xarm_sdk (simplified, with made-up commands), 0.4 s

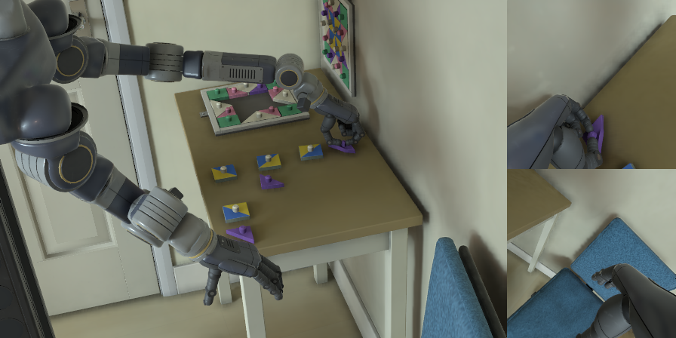R 342 -319 92, 0 0 -100, 100 0 0, 96, tips 15 -12 123, 21 106 124, 4 106 125, -13 107 122, -28 104 102. L 701 217 9, 4 -1 -100, -97 25 -4, 2, tips 17 -33 106, 19 -56 107, 6 -44 69, -10 -41 62, -21 -39 56. Base. Camera 227 -1346 1001, 13 83 -54, 97 -21 -9
right.set_servo_cartesian([342.5, -318.9, 91.7, -179.8, 0.1, 90.0])
right.set_gripper_position(850)
right.move_thumb(14.9, -12.0, 123.1)
right.move_index(21.1, 105.6, 124.2)
right.move_middle(4.0, 106.3, 125.3)
right.move_ring(-12.5, 106.7, 121.6)
right.move_little(-28.1, 104.4, 102.2)
left.set_servo_cartesian([701.1, 216.5, 8.9, -177.6, -0.3, -104.5])
left.set_gripper_position(18)
left.move_thumb(17.2, -33.1, 105.5)
left.move_index(18.6, -56.4, 107.2)
left.move_middle(6.5, -43.8, 69.3)
left.move_ring(-9.6, -41.1, 61.8)
left.move_little(-21.0, -39.3, 56.2)
base.move(0.0, 0.0, 0.0)

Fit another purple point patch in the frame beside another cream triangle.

right.set_servo_cartesian([342.5, -318.8, 91.9, -179.9, 0.0, 90.0])
left.set_servo_cartesian([682.4, 245.0, 45.1, -177.5, -0.2, -104.5])
left.set_gripper_position(7)
left.move_thumb(17.1, -34.4, 105.6)
left.move_index(18.5, -55.5, 107.1)
left.move_middle(6.4, -43.8, 69.8)
left.move_ring(-9.7, -40.8, 62.0)
left.move_little(-21.1, -39.3, 56.6)
